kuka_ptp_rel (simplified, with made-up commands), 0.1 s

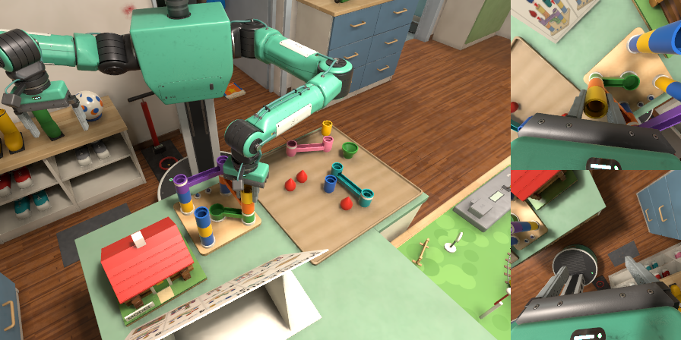R joints 141 66 -119 117 -65 98 -132, 451 -353 1071, 0 0 -100, 0 -100 0, 110. L joints 92 26 -91 86 92 -90 27, 643 99 895, 0 1 -100, -54 -84 0, 36. Torso joints 529. Base. Camera 1192 1 1561, -68 15 -71, 23 97 -1

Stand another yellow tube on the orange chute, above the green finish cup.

L: GRIP(26.8)
